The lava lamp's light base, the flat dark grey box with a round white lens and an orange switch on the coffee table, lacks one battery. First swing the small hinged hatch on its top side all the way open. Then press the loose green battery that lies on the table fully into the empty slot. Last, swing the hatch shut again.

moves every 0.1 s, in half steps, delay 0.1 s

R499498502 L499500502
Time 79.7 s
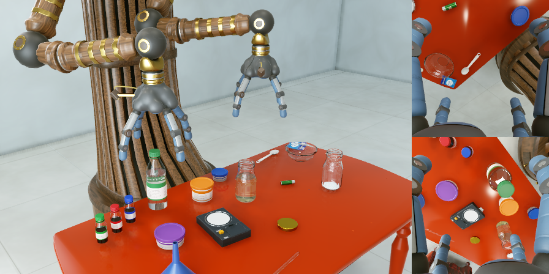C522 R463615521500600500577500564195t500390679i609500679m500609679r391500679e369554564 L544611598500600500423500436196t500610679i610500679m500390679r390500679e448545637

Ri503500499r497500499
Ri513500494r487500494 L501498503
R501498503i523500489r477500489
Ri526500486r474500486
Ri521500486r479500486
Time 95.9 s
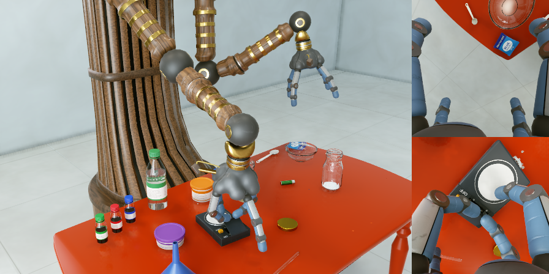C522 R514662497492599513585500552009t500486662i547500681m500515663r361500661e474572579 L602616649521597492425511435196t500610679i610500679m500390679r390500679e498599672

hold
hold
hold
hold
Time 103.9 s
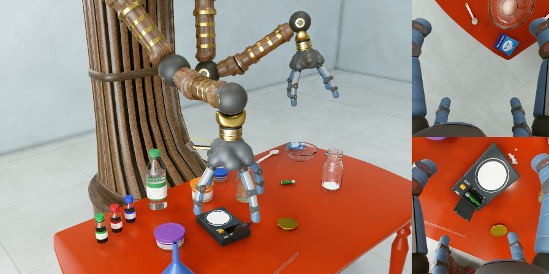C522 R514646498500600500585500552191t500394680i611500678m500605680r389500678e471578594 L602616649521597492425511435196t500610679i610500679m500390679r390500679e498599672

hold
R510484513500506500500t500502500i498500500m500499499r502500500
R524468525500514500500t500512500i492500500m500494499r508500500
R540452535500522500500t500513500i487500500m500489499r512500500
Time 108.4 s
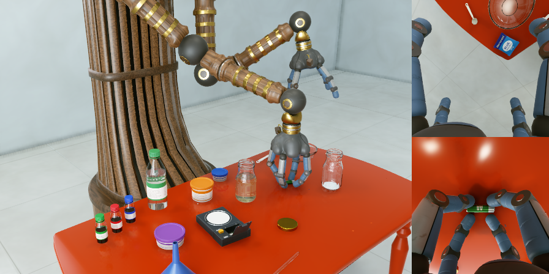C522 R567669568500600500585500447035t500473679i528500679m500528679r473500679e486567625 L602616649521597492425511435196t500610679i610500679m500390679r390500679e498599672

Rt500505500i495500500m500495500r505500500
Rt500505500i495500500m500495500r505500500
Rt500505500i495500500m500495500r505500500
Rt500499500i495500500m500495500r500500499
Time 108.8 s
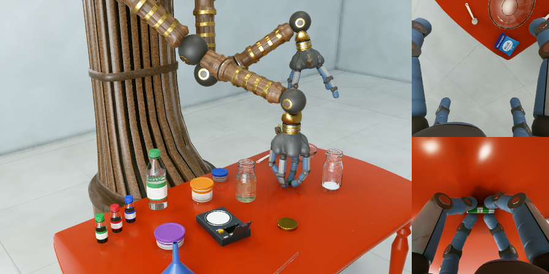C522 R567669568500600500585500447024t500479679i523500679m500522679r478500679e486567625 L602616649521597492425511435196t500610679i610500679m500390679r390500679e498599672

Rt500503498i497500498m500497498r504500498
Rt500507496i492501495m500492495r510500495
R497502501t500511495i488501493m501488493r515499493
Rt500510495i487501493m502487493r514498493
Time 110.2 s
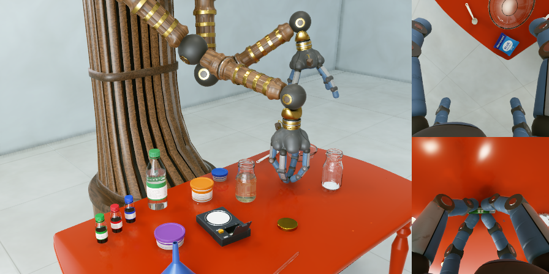C522 R567664568500600500585500447016t500482678i517498676m498518677r482502678e486567628 L602616649521597492425511435196t500610679i610500679m500390679r390500679e498599672

R493416484e514484519
R491416475e517480511
R481432458500498500500t499509495i492506496r513492493e514488493
R470454432500492500500e511494472
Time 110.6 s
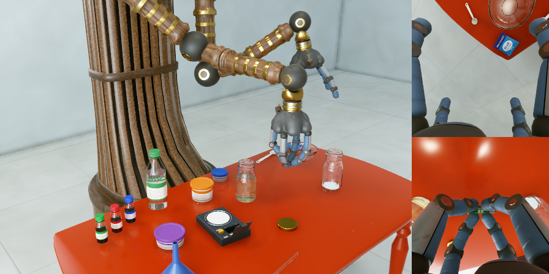C522 R566647564501600500585500447016t500482678i517498677m498518677r482502678e487564632 L602616649521597492425511435196t500610679i610500679m500390679r390500679e498599672

R461476415499490502500
R461490411499490502500t499509495i492507496r513491492
R458498407500490500500
R455500408500490500500
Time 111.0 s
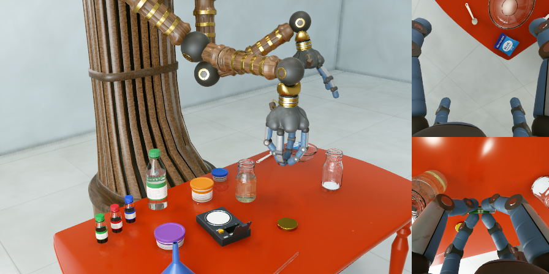C522 R558641545500600500589500454016t500482678i517499677m498518677r482502678e489565621 L602616649521597492425511435196t500610679i610500679m500390679r390500679e498599672

R450502411500490500500e503502445
R446504415500488500500e500502448
R444508421498490499500t499509495i493508496m505489494r513491493e492506451
R441510428498490499500e488510456
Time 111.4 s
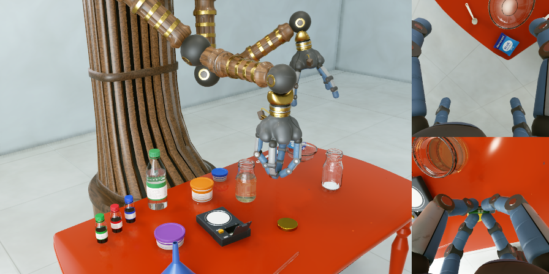C522 R549642528500600501592500460016t500482678i517499677m498518677r482502678e489565612 L602616649521597492425511435196t500610679i610500679m500390679r390500679e498599672

R438510434500490500500
R436512440500492500500
R433516442498492499500
R429518445498492499500
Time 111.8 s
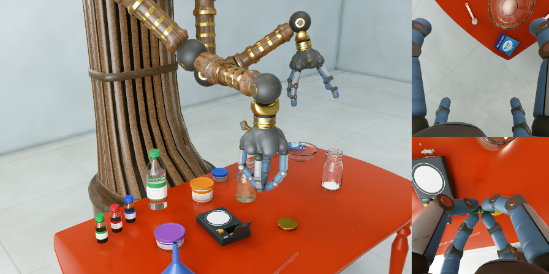C522 R536644513500600501594500467016t500482678i517499677m498518677r482502678e485568603 L602616649521597492425511435196t500610679i610500679m500390679r390500679e498599672

R432516449498492499500e483512467
R436516450498490499500e486508466
R444512458500492500500t499509495m506489494e487506469
R456510469500496500500t499509495
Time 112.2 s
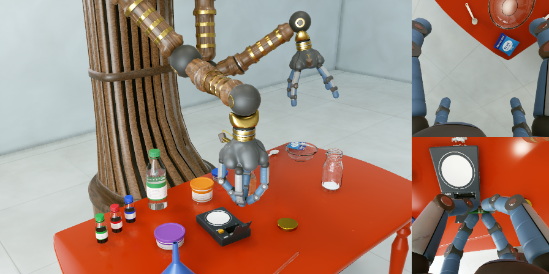C522 R521649501501600500596499474016t500482678i517499677m498518677r482502678e480571597 L602616649521597492425511435196t500610679i610500679m500390679r390500679e498599672

R474504483t499509495
R490500494497498501500t499509495
Rt499509495m507489494
R499498502500500500500t499509495
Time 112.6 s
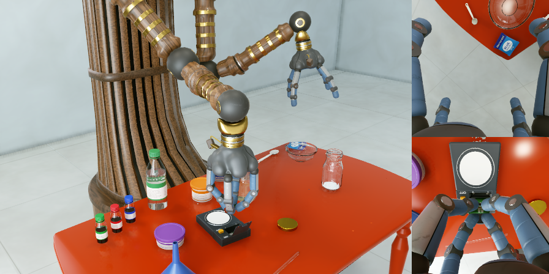C522 R515650496500600500597500476016t500482678i517499677m498518677r482502678e479573594 L602616649521597492425511435196t500610679i610500679m500390679r390500679e498599672

Rt498509495
Rt498509495
Rt498509495
Rt498509495
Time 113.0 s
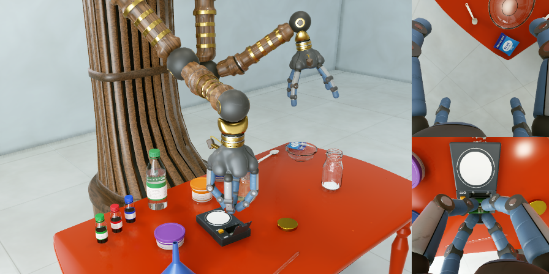C522 R515650496500600500597500476016t500482678i517499677m499518677r482502678e479573594 L602616649521597492425511435196t500610679i610500679m500390679r390500679e498599672

Rt498509495
Rt498509495
Rt498509495
Rt498509495
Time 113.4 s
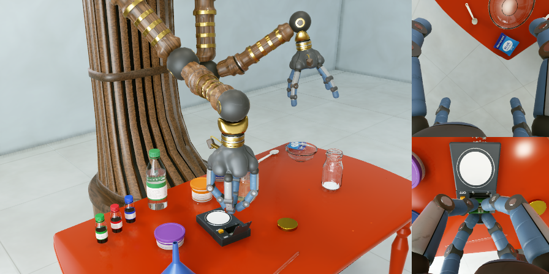C522 R515650496500600500597500476016t500482678i517499677m499518677r482502678e479573594 L602616649521597492425511435196t500610679i610500679m500390679r390500679e498599672

Rt498510495
Rt498510495
R498504499502500496500t498510495m507489494
R498512499506500491500t498509494
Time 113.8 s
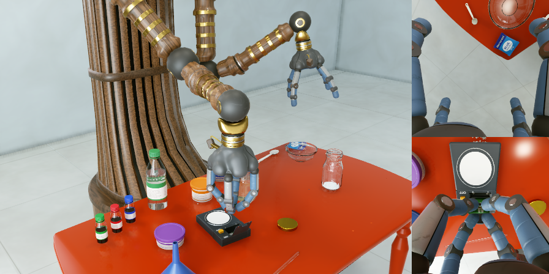C522 R515650496500600500597500476016t500482678i517499677m499518677r482502678e479573594 L602616649521597492425511435196t500610679i610500679m500390679r390500679e498599672

R496522498508500486500t498509494
R495528496509502482500t498509494
R495528496511502483500t498509495
R496524498511500483500t498509495
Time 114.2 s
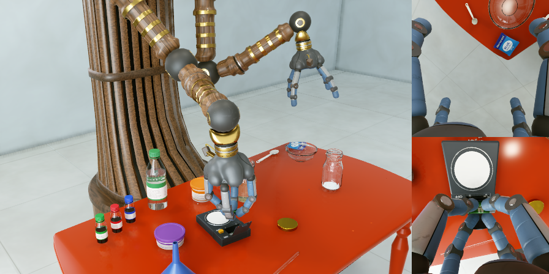C522 R515656496512599508596490475016t500482677i517499677m499518677r482502678e477573589 L602616649521597492425511435196t500610679i610500679m500390679r390500679e498599672

R496524498507500488500t498509495m508489494
R498526499t498509495
R497522501t498509495
R497516501t498509495
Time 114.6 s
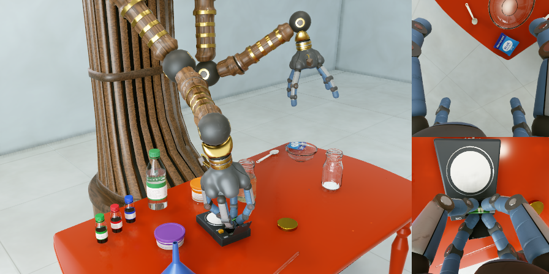C522 R515661496517598511596486475016t500482677i517499677m499518677r482502678e476573587 L602616649521597492425511435196t500610679i610500679m500390679r390500679e498599672

R498512499t498509495
R498508499t498509495
R494508500t498509496
R493506497t498509496
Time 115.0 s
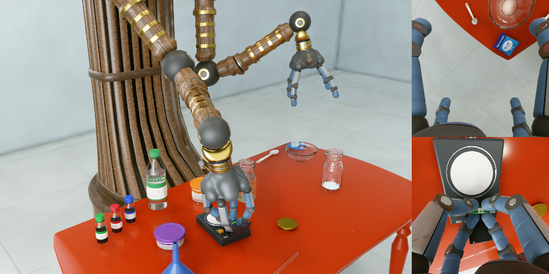C522 R515663495517598511596486475015t500483677i517499677m499518677r482502678e475573586 L602616649521597492425511435196t500610679i610500679m500390679r390500679e498599672

R491506496t498508496i492508496
R491504496t500505498i489500494m500489494r511499494e503496497
R494502500497500503500
R499502502493500506500
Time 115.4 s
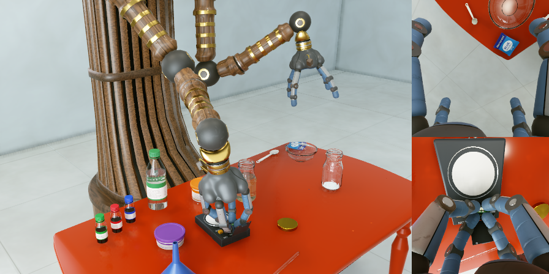C522 R514664495517598511596486475010t500487675i516499677m499517677r483503677e475573586 L602616649521597492425511435196t500610679i610500679m500390679r390500679e498599672

R502502501494500509500
R501502503494500509500
R501502503495500507500
hold
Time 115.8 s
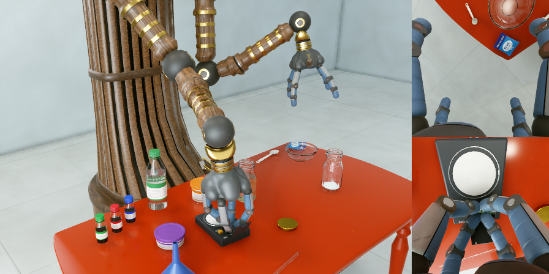C522 R514664495511599506596491475009t500487675i514497676m497516676r484505677e476574588 L602616649521597492425511435196t500610679i610500679m500390679r390500679e498599672

hold
hold
hold
hold
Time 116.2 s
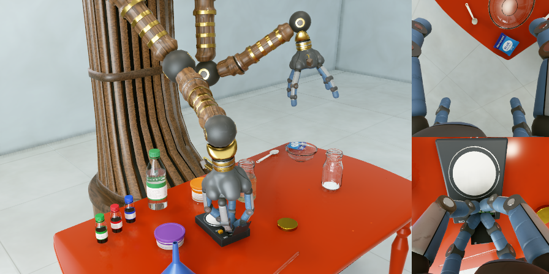C522 R514664495510599506596491475009t500487676i514497676m497516676r484505677e476574588 L602616649521597492425511435196t500610679i610500679m500390679r390500679e498599672

hold
R499500502t500500499i496503497m503494496r506496496
Rt500495502i503503501m503501500r499496500
Rt500491503i508503503m502507502r494496502
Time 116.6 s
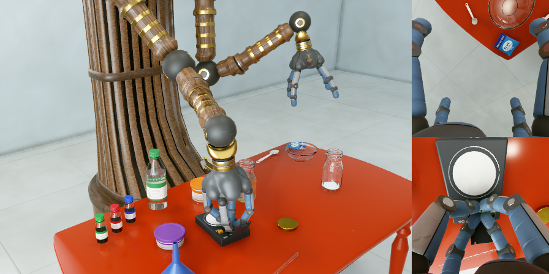C522 R514664495510599506596491475009t500487675i515496675m498515676r484504676e476574588 L602616649521597492425511435196t500610679i610500679m500390679r390500679e498599672

Rt500490504i509504504m502508503r492496503
R497498501t500489504m501507503r494498502
R497492501t500490504i503501501m501503501
R498484499t500491504
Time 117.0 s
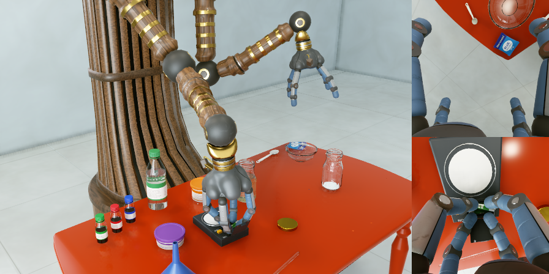C522 R514663495510599506596491475023t500480677i523500679m500523679r477500679e476574588 L602616649521597492425511435196t500610679i610500679m500390679r390500679e498599672

R500482500496500498500t500493503
R503480499492500499500t500499500
R504480500485502500500t500503499
R505478498480502501500t500504498
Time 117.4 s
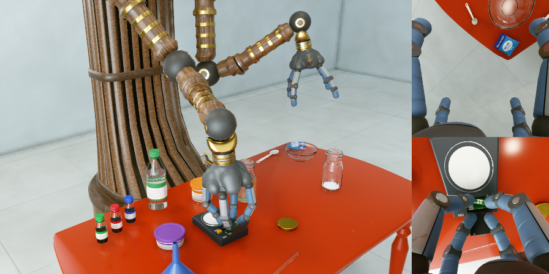C522 R515660494511599502596490475031t500473680i524500679m500523679r477500679e476574591 L602616649521597492425511435196t500610679i610500679m500390679r390500679e498599672

R507478499478500500500t500503499i499500500
R508478497478500500500
R505484498483502500500t500501500
R503488497487502499500
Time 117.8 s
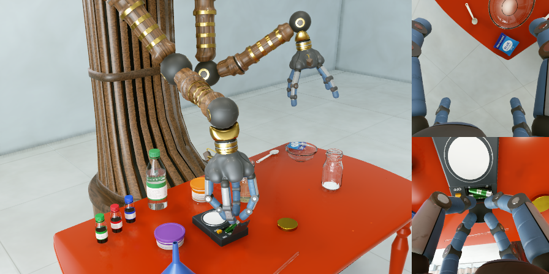C522 R516655493511598486596486476028t500476679i523500679m500523679r477500679e472578600 L602616649521597492425511435196t500610679i610500679m500390679r390500679e498599672

R501494498
hold
hold
hold
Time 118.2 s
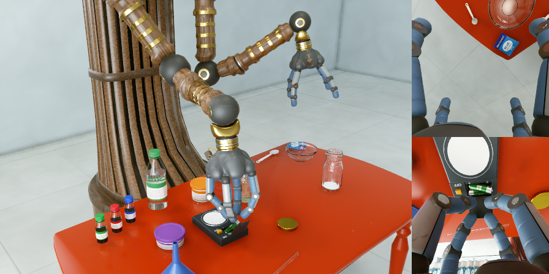C522 R517654493511598482596485476027t500477679i523500679m500523679r477500679e471580602 L602616649521597492425511435196t500610679i610500679m500390679r390500679e498599672

hold
hold
hold
hold
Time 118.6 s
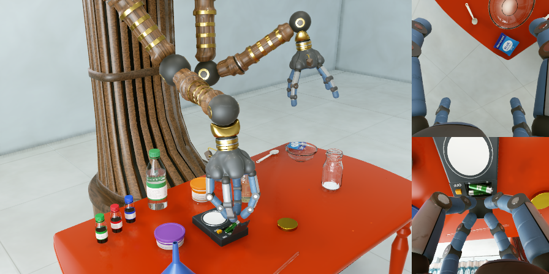C522 R517654493511598482596485476027t500477679i523500679m500523679r477500679e471580602 L602616649521597492425511435196t500610679i610500679m500390679r390500679e498599672

hold
hold
R507504514502496501500t500504500i496500500m500496500r504500500e505496504
R517510526502492501500t500505500i495500500m500495500r505500500e505498509
